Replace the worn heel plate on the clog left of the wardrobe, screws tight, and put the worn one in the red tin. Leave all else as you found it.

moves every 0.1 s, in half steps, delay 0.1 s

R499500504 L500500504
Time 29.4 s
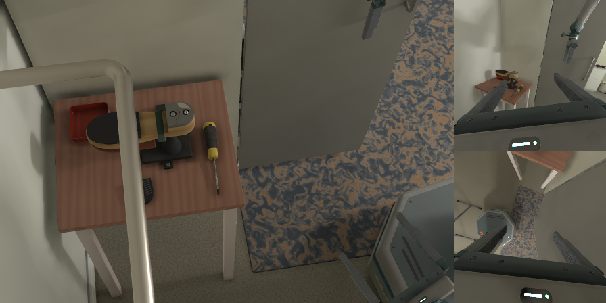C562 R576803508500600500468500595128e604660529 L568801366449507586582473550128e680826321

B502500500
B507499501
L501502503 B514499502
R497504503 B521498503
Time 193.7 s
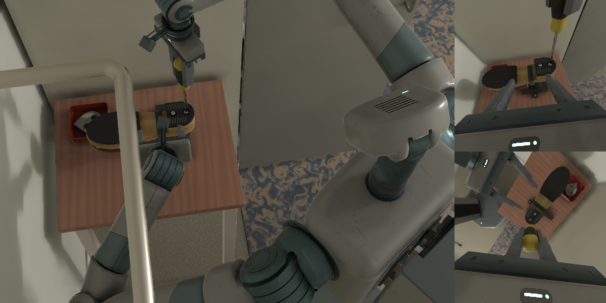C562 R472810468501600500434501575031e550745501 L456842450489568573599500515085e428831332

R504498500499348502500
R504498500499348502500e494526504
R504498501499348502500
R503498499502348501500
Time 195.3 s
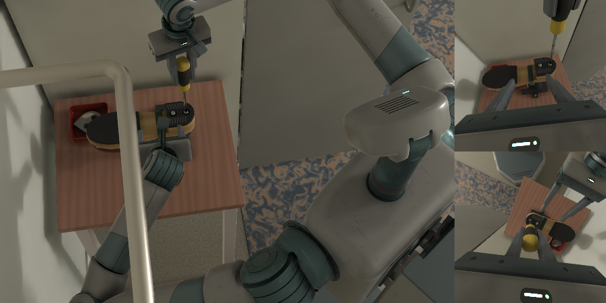C562 R472811468500600500405500469031e549752502 L456842450489568573599500515085e428831332

R504508500501654498500e501484496
R504508501501654498500e501484496
R504508501499656497500e500484496
R504508501499656497500e501484496
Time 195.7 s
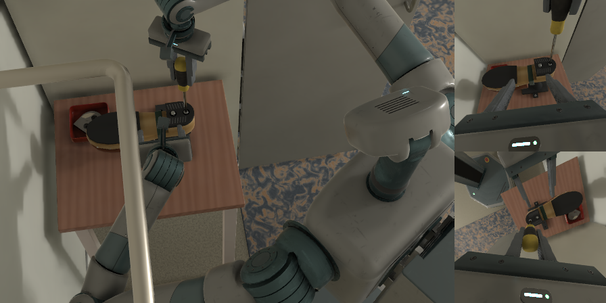C562 R472811468500600500413500549031e550749501 L456842450489568573599500515085e428831332

R504508500501656498500e500480494
R504508500501654498500e500480494
R504508500501654498500e502480494
R503508499499654497500e499476491
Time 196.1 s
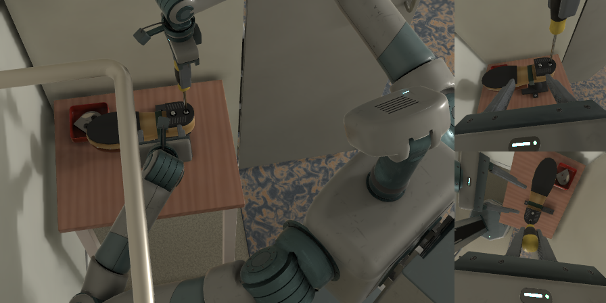C562 R472811468499600499478500598031e551745501 L456842450489568573599500515085e428831332

R503508499498656499500e501476492
R503508499498656499500e501476492
R503508499498656499500e500472489
R503508499498654499500
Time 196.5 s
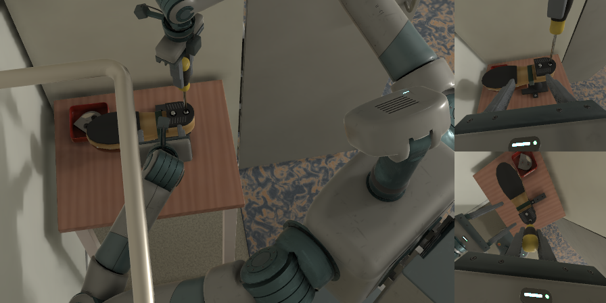C562 R472811468499600499557501582031e551740499 L456842450489568573599500515085e428831332

R503508499498654499500
R503508499500654500500
R503508499500648500500e499472487
R503508499500610500500e498478489
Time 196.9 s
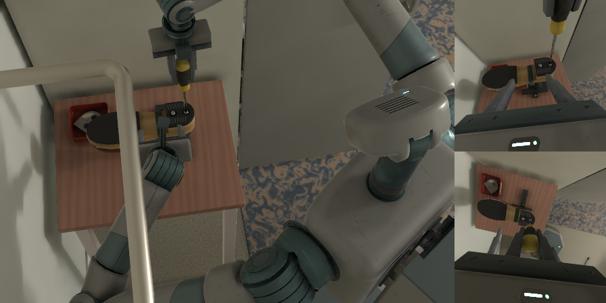C562 R472811468499600500599501513031e552735498 L456842450489568573599500515085e428831332

Re498488493
hold
hold
hold
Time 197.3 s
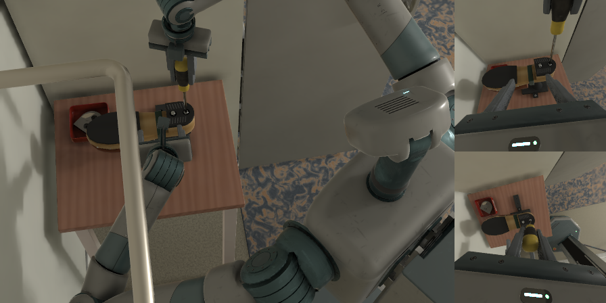C562 R472811468499600500597501477031e552732496 L456842450489568573599500515085e428831332

hold
R502508501499548502500
R502506501500586500500e498482489
R502498501500586500500
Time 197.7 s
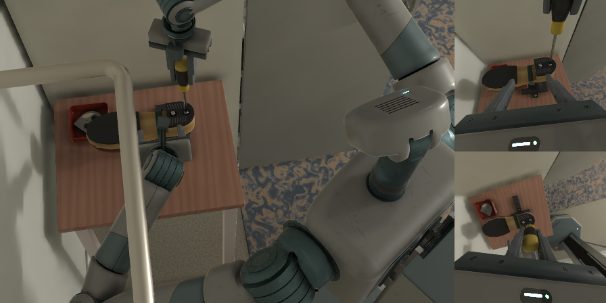C562 R472811468499600500594501467031e552731496 L456842450489568573599500515085e428831332

R503492499500550500500
R503490499500480500500
R503490499499420502500e500520511
R504492500499376502500e500534517
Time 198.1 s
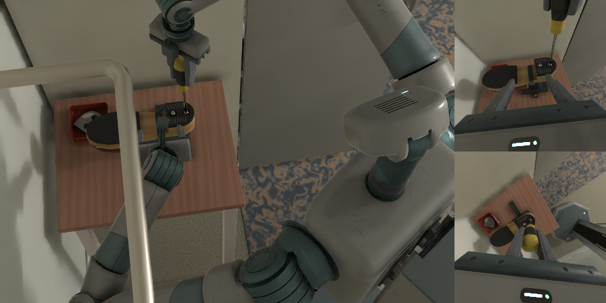C562 R471811468500600500586500449031e552729494 L456842450489568573599500515085e428831332

R504496500499358502500e497540518
R504498500502350501500
R503498499502348501500
R503498499502348501500e493538512
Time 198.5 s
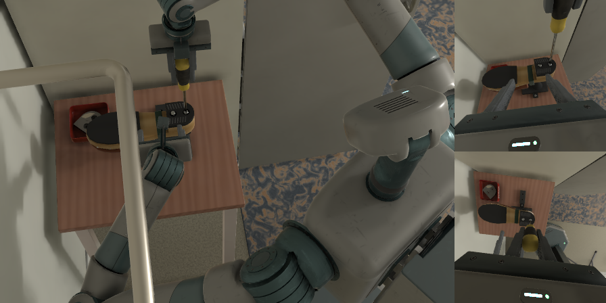C562 R472810468499600500598501522031e552734497 L456842450489568573599500515085e428831332

R504498500500348500500
R504498501500348500500
R504498500500348500500e494538511
R504498501500348500500
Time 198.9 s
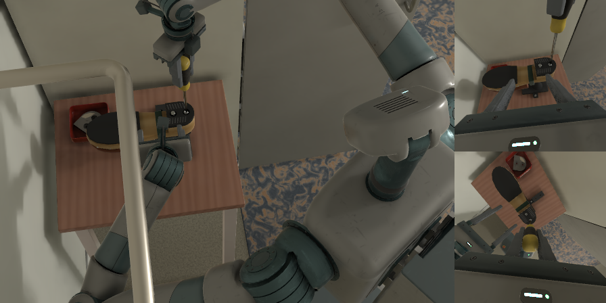C562 R472810468500600499550501587031e551740499 L456842450489568573599500515085e428831332

R503498499500348500500e492532505
R503498499502348501500
R503498499501348503500e492526504
R504498500501348503500
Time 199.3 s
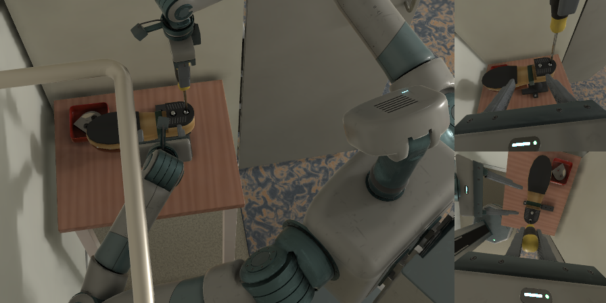C562 R472810468501600499469501595031e550745501 L456842450489568573599500515085e428831332

R504498501500348500500
R504500500500348500500e491524501
R502498501500348500500
R503498499502348501500
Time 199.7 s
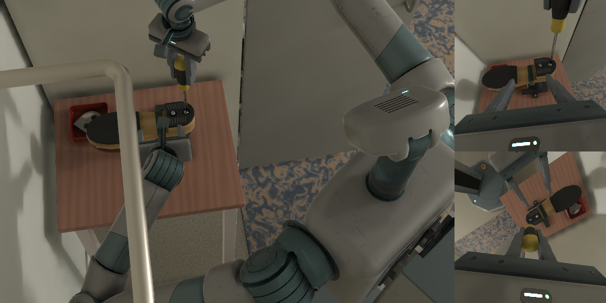C562 R472811468501600500409501542031e550749501 L456842450489568573599500515085e428831332

R503498499499348502500e495522502
R504498500499348502500
R504498501499348502500
R504498500499348502500e497520503
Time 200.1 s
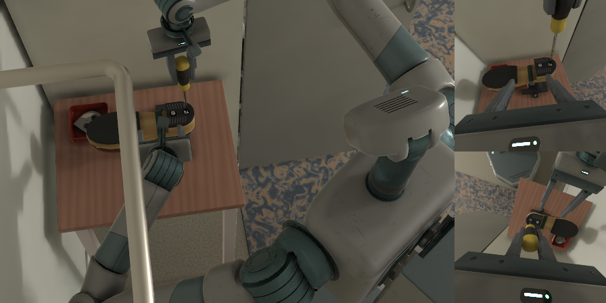C562 R472810468500600500408500461031e549752502 L456842450489568573599500515085e428831332

R503500499502356501500
R503504499502394501500
R503512499500446500500
R503512499500520500500
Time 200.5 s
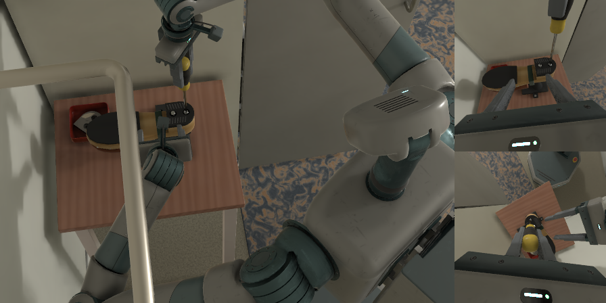C562 R472811468500600501456501410031e549755502 L456842450489568573599500515085e428831332

R504508501500584500500e502500501
R504508501500626500500e501490498
R504508501500646500500e503488499
R504508501501652498500e500484496
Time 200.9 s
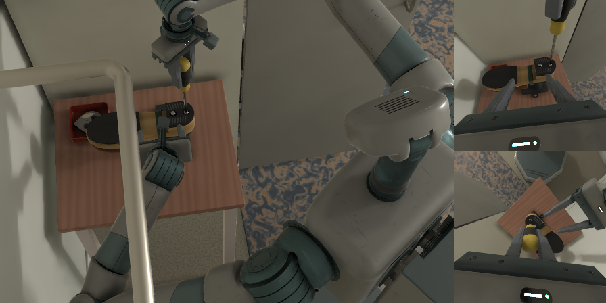C562 R472811468500600500425500434031e549755502 L456842450489568573599500515085e428831332

R504508501501654498500e498484495
R502508501501654498500
R504508501501654498500
R504508500501654498500e501484496
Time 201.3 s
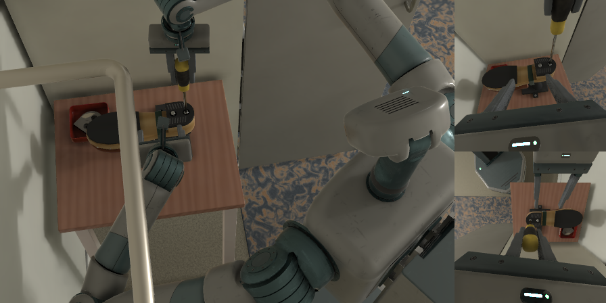C562 R472811468500600500401500510031e549751502 L456842450489568573599500515085e428831332

R504508501501654498500e501484496
R504508500499656497500e501482496
R504508500499656497500e501482496
R504508500499656497500e501482496
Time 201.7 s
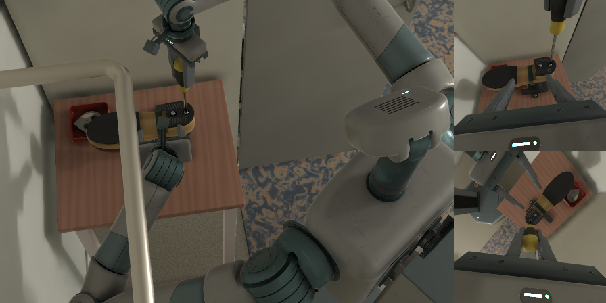C562 R472811468500600499441500580031e550748501 L456842450489568573599500515085e428831332

R504508500499654497500e500480494
R504508500498654499500e500480494
R503508499498654499500e500480494
R503508499498654499500e502480494
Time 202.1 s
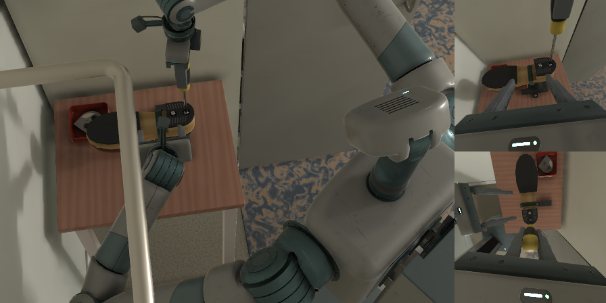C562 R472812468499600499519501598031e551744501 L456842450489568573599500515085e428831332

R503508499498656499500e499476491
R503508499498656499500e500472489
R503508499498656499500
R503508499498654499500
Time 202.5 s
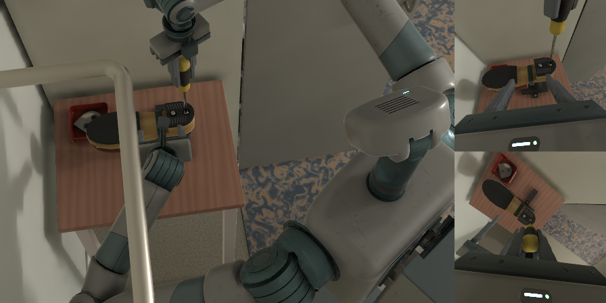C562 R472812468499600500586501552031e551739499 L456842450489568573599500515085e428831332

R503508499500646500500
R503508499500608500500
R503508499500564500500
hold
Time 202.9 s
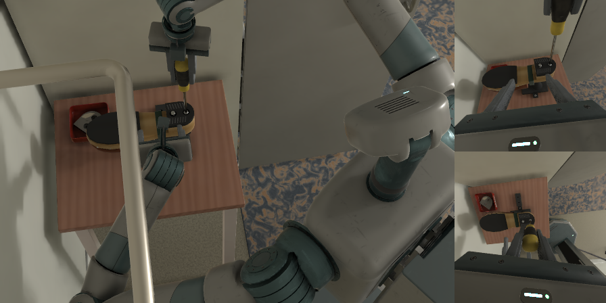C562 R472812468499600500599501483031e552735497 L456842450489568573599500515085e428831332

hold
hold
hold
R502508501500548500500e498488493
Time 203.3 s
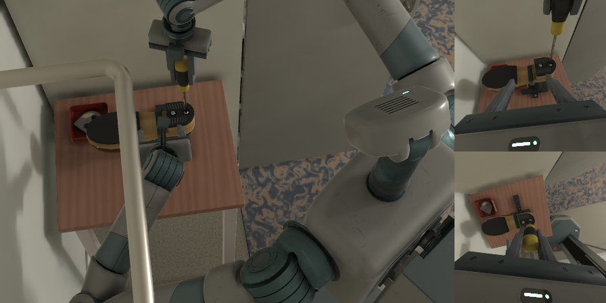C562 R472812468499600500597501476031e552734497 L456842450489568573599500515085e428831332

R502506501500586500500e498478489
R502498501500586500500
R503492499500548500500
R503490499500480500500
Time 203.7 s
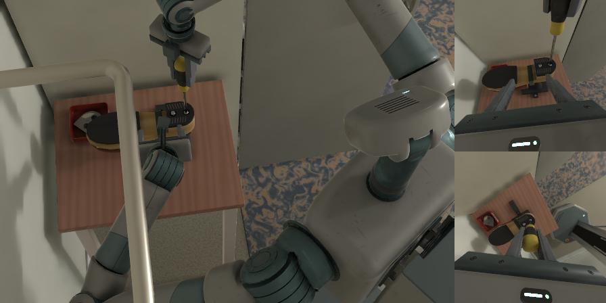C562 R472812468500600500583500444031e552731496 L456842450489568573599500515085e428831332

R503490499499420502500
R504492500499376502500e499532515
R504496500499358502500e497536514
R504498500502350501500
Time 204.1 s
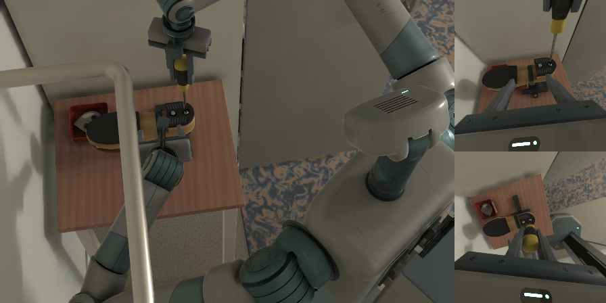C562 R472811468499600499598501481031e552733497 L456842450489568573599500515085e428831332

R503498499502350501500
R503498499502348501500e493540512
R504498501500348500500
R504498501500348500500e493534508
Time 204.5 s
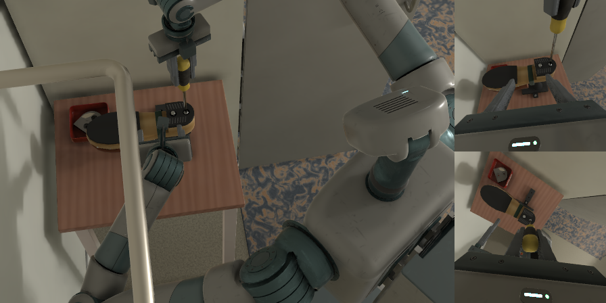C562 R472811468499600500581501559031e551739499 L456842450489568573599500515085e428831332

R504498500500348500500
R503498499500348500500e493532506
R503498499502348501500
R503498499500348500500e492528504
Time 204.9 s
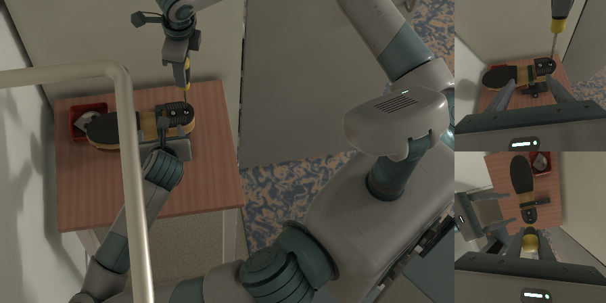C562 R472811468500600499511501599031e551744500 L456842450489568573599500515085e428831332

R504500500502348501500
R504498500500348500500e495522502
R504498500499348502500
R502496501499348502500
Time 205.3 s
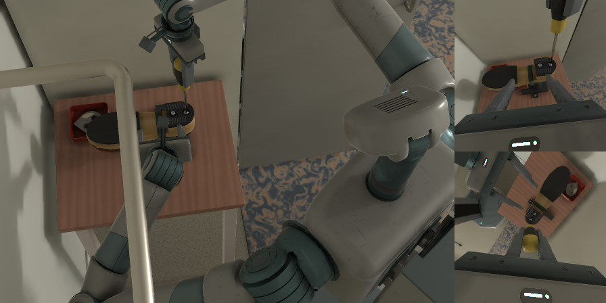C562 R472811468501600500434501575031e550748501 L456842450489568573599500515085e428831332

R504498501499348502500e493522502
R503498499502348501500
R503498499502348501500
R503498499502348501500
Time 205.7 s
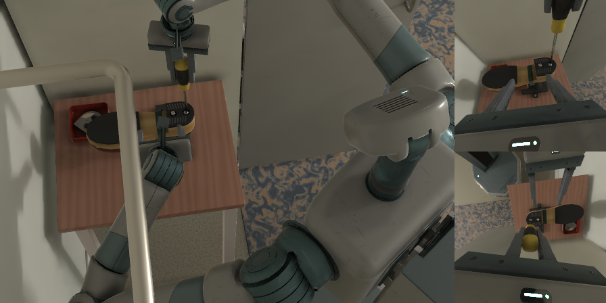C562 R472811468501600500400501502031e549751502 L456842450489568573599500515085e428831332

R503498499500348500500e499524504
R504498501500348500500
R504498501499354502500e499518504
R504506500499394502500
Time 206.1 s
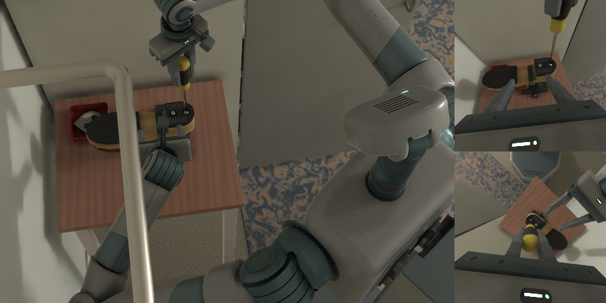C562 R472811468500600501431501428031e548755502 L456842450489568573599500515085e428831332

R503512499500446500500
R503512499500520500500
R504508501500582500500e497494497
R504508501500626500500e501490498
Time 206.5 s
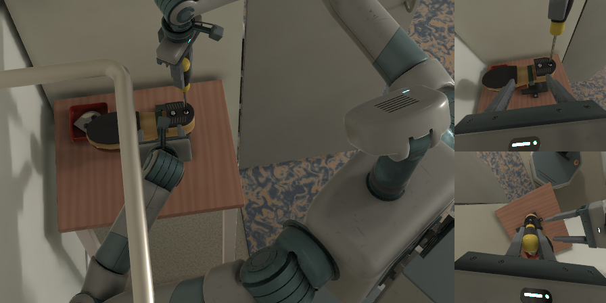C562 R472812468500600500452500412031e548757502 L456842450489568573599500515085e428831332

R504508501500646500500e501488498
R504508501501652498500e501490498
R504508501501654498500e501490498
R504508501501654498500e498486495
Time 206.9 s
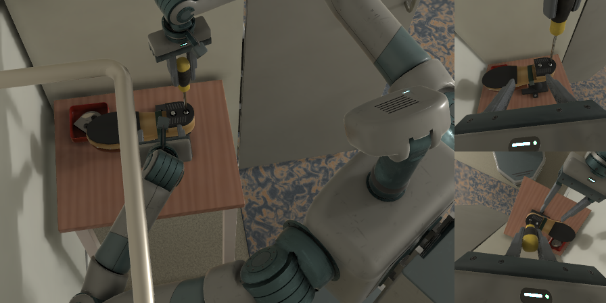C562 R472812468500600500405500469031e549754502 L456842450489568573599500515085e428831332

R504508501501654498500e500484496
R504508501501656498500e500484496
R504508500501656498500e498484495
R504508500499656497500e498484495
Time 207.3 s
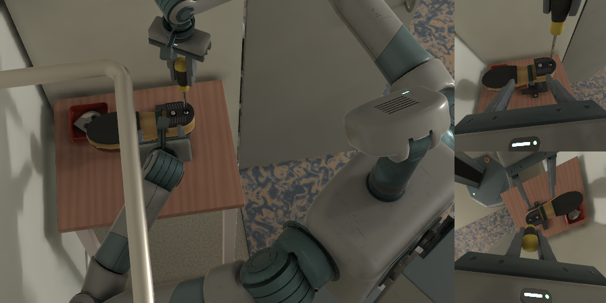C562 R472812468500600500413500550031e550751502 L456842450489568573599500515085e428831332

R504508500499654497500e500484496
R504508500499654497500e501484496
R504508500499654497500e500484496
R503508499499654497500e501484496
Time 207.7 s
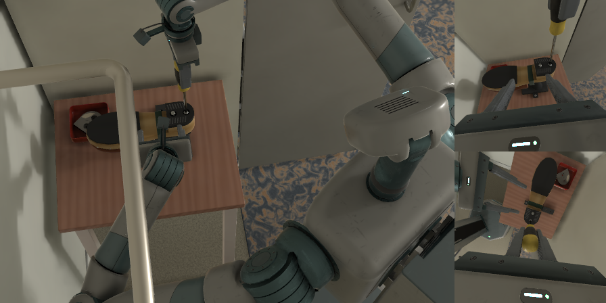C562 R472812468499600499478501598031e550748501 L456842450489568573599500515085e428831332

R503508499499656497500e500480494
R503508499498656499500e500478494
R503508499498656499500e501476492
R503508499498654499500
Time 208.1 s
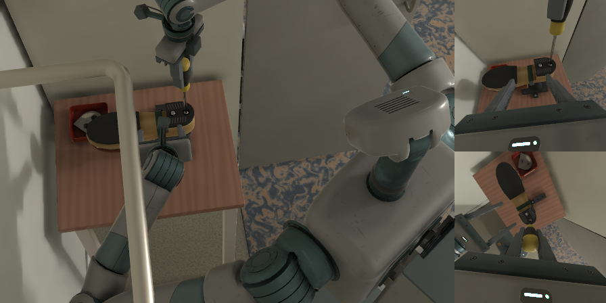C562 R472812468499600499557501582031e551744500 L456842450489568573599500515085e428831332

R503508499500654500500
R503508499500654500500
R503508499500648500500e500474489
R503508499500610500500e499480491
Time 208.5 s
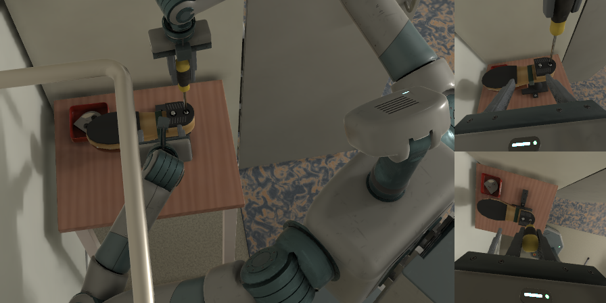C562 R472812468499600500599501513031e551739499 L456842450489568573599500515085e428831332

Re500488496
hold
hold
hold
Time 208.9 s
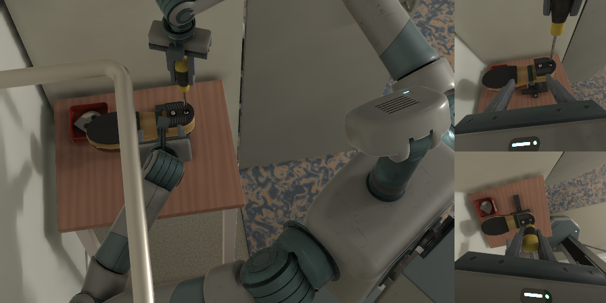C562 R472812468499600500597501477031e551736498 L456842450489568573599500515085e428831332

hold
R502508501499548502500
R502506501499586502500
R502498501500586500500
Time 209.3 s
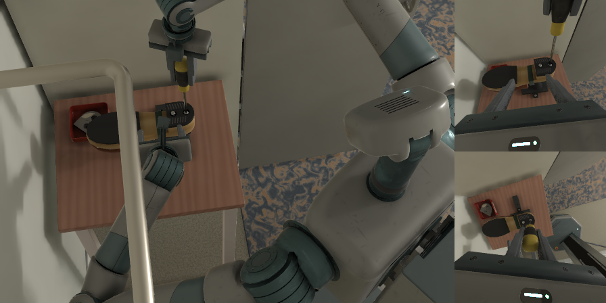C562 R472812468499600500594501467031e551735498 L456842450489568573599500515085e428831332

R502492501500550500500e499484491
R502490501500480500500e499498497
R503490499499420502500e500514506
R505492498501376503500e498530512
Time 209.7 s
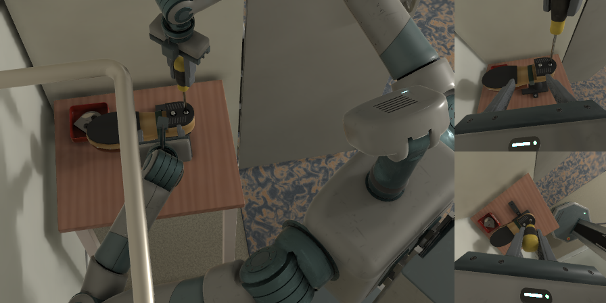C562 R471811468499600500586500449031e552733497 L456842450489568573599500515085e428831332

R505496498499358502500e498540516
R504498500500350500500
R502498501500348500500
R502498501502348501500e494538511
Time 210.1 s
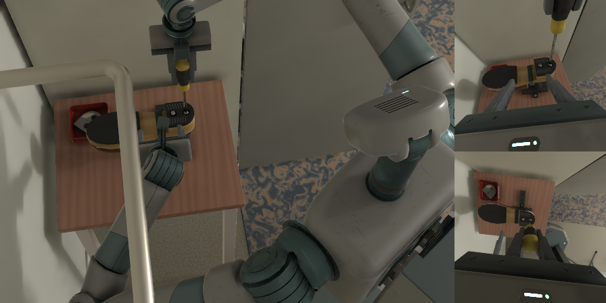C562 R472811468499600499598501522031e552738499 L456842450489568573599500515085e428831332

R503498499502348501500
R504498500502348501500e493530506
R504498500500348500500
R504498500500348500500e492528504
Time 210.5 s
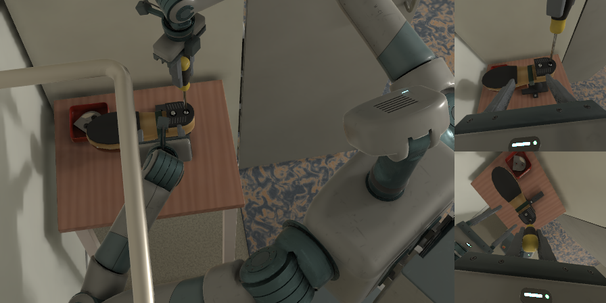C562 R472811468500600500550501587031e551743500 L456842450489568573599500515085e428831332

R504498500500348500500
R503498499502348501500e493524502
R503498499502348501500
R503498499500348500500
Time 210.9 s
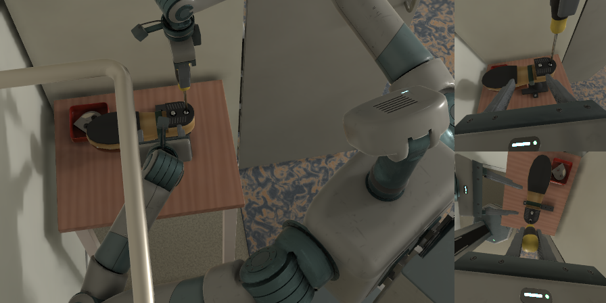C562 R472811468500600499470501595031e550748501 L456842450489568573599500515085e428831332

R502498501500348500500e495524502
R504498501500348500500
R504498501499348502500
R504498500499348502500e497520503
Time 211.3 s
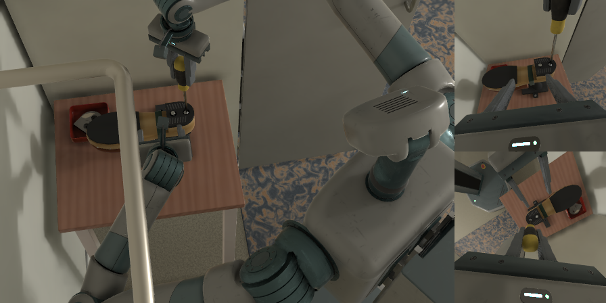C562 R472811468501600500409501542031e549751501 L456842450489568573599500515085e428831332

R503498499499348502500
R503498499502348501500
R503498499502348501500e496518500
R503498499502348501500
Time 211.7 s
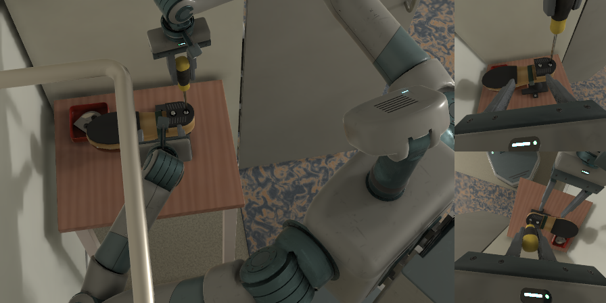C562 R472811468500600500408501461031e549754502 L456842450489568573599500515085e428831332

R504500500500356500500
R504506500499394502500
R504510501499446502500
R504510501500520500500e498502499
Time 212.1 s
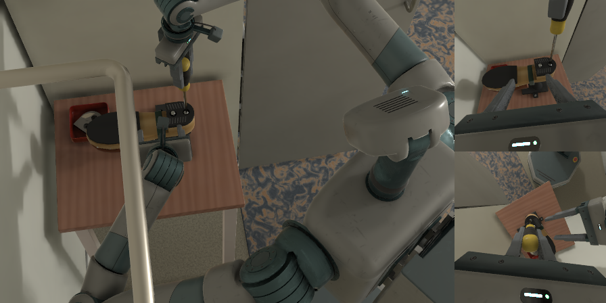C562 R472812468500600501456501410031e548757502 L456842450489568573599500515085e428831332

R504508501500582500500e497490497
R502508501501626498500
R502508501501646498500
R502508501501652498500
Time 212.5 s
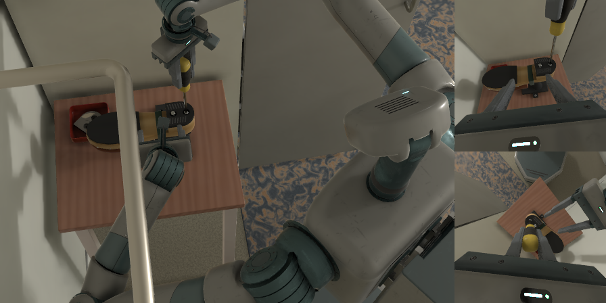C562 R472812468500600500425500434031e549756502 L456842450489568573599500515085e428831332

R504508501501654498500e501488498
R504508501500654500500e503486499
R504508500500652500500e503486499
R504508500501636498500e501490498
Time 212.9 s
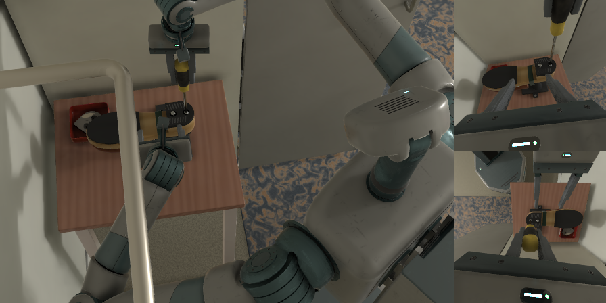C562 R472812468500600500401500510031e549754502 L456842450489568573599500515085e428831332

R504508500501618498500e499492497
R504508501499604497500e499492497
R504508500499596497500
R504508500499594497500
